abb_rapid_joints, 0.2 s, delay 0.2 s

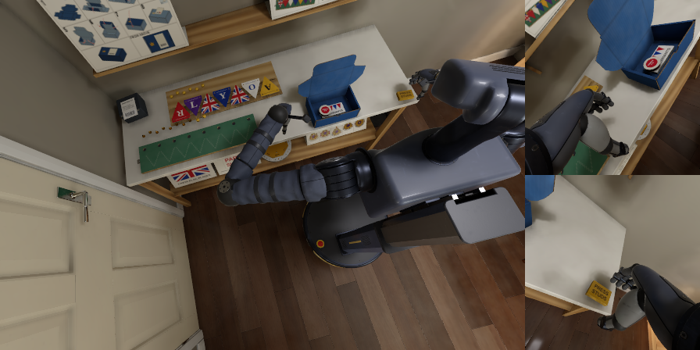R joints 71 81 -98 123 35 -51 71, 458 -355 845, 0 0 -100, 99 -12 0, 70, tips 15 4 124, 22 89 125, 4 89 126, -13 89 122, -27 91 109. L joints 28 70 -38 127 56 -62 26, 445 263 888, -4 3 -100, -91 41 5, 80, tips 15 0 125, 21 -94 126, 4 -94 125, -13 -95 122, -27 -95 107. Torso joints 678. Base. Camera -86 407 1806, 33 2 -94, -24 -97 -10
T_ROB_R: MoveAbsJ [71.2,81.2,-97.9,122.9,35.1,-51.4,70.8], vmax, fine, tool0;
T_ROB_R: g_MoveTo 70.2;
T_ROB_R: Set_thumb [14.8,3.9,124.4];
T_ROB_R: Set_index [21.5,89.0,125.5];
T_ROB_R: Set_middle [3.8,89.1,125.7];
T_ROB_R: Set_ring [-12.9,89.5,122.0];
T_ROB_R: Set_little [-27.2,90.8,108.6];
T_ROB_L: MoveAbsJ [27.6,70.2,-38.3,127.3,55.8,-62.3,26.3], vmax, fine, tool0;
T_ROB_L: g_MoveTo 79.6;
T_ROB_L: Set_thumb [15.1,0.2,124.8];
T_ROB_L: Set_index [20.6,-94.1,125.6];
T_ROB_L: Set_middle [3.7,-94.5,125.4];
T_ROB_L: Set_ring [-12.6,-94.5,121.5];
T_ROB_L: Set_little [-27.4,-95.4,106.8];
Set_torso [678.1];
Set_base [0.0,0.0,0.0];

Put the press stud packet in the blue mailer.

T_ROB_R: MoveAbsJ [69.6,79.4,-98.3,120.9,32.9,-50.3,72.5], vmax, fine, tool0;
T_ROB_R: g_MoveTo 67.5;
T_ROB_R: Set_thumb [14.8,6.9,124.4];
T_ROB_R: Set_index [20.5,88.1,125.5];
T_ROB_R: Set_middle [3.8,88.1,125.7];
T_ROB_R: Set_ring [-12.9,88.5,122.0];
T_ROB_R: Set_little [-27.2,89.8,108.6];
T_ROB_L: MoveAbsJ [27.7,70.0,-38.3,127.2,55.8,-62.5,26.2], vmax, fine, tool0;
T_ROB_L: Set_thumb [14.5,-0.3,124.2];
T_ROB_L: Set_index [20.7,-95.0,126.0];
T_ROB_L: Set_middle [3.8,-94.4,125.7];
T_ROB_L: Set_ring [-12.6,-94.7,121.5];
T_ROB_L: Set_little [-27.4,-96.2,106.5];
